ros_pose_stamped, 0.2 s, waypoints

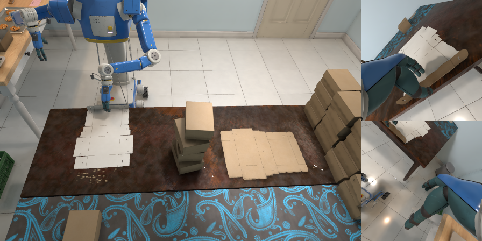R 302 -340 217, -37 0 -93, 93 0 -37, 96, tips 15 -12 123, 21 106 124, 4 106 125. L 605 40 40, -2 0 -100, -100 -5 2, 47, tips 15 -16 124, 21 -78 125, 4 -77 125. Base. Camera 1632 359 1179, -62 8 -78, 7 100 5
right_pose: {position: {x: 0.3025, y: -0.3403, z: 0.2173}, orientation: {x: -0.693, y: -0.695, z: 0.134, w: 0.136}}
right_gripper: {position: 0.0960}
right_thumb: {thumb_x: 0.0150, thumb_y: -0.0120, thumb_z: 0.1231}
right_index: {index_x: 0.0212, index_y: 0.1058, index_z: 0.1242}
right_middle: {middle_x: 0.0041, middle_y: 0.1063, middle_z: 0.1253}
left_pose: {position: {x: 0.6051, y: 0.0400, z: 0.0401}, orientation: {x: 0.725, y: -0.688, z: -0.007, w: 0.008}}
left_gripper: {position: 0.0467}
left_thumb: {thumb_x: 0.0149, thumb_y: -0.0158, thumb_z: 0.1242}
left_index: {index_x: 0.0211, index_y: -0.0775, index_z: 0.1250}
left_middle: {middle_x: 0.0043, middle_y: -0.0775, middle_z: 0.1252}
base: {forward: 0.0000, left: 0.0000, turn_left: 0.000}

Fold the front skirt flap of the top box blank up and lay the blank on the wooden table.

right_pose: {position: {x: 0.3024, y: -0.3404, z: 0.2173}, orientation: {x: -0.693, y: -0.695, z: 0.134, w: 0.136}}
right_index: {index_x: 0.0212, index_y: 0.1056, index_z: 0.1243}
left_pose: {position: {x: 0.6055, y: 0.0400, z: 0.0566}, orientation: {x: 0.725, y: -0.688, z: -0.006, w: 0.008}}
left_gripper: {position: 0.0468}
left_thumb: {thumb_x: 0.0147, thumb_y: -0.0159, thumb_z: 0.1242}
left_index: {index_x: 0.0207, index_y: -0.0776, index_z: 0.1249}
left_middle: {middle_x: 0.0041, middle_y: -0.0774, middle_z: 0.1251}
base: {forward: -0.0001, left: 0.0000, turn_left: 0.000}
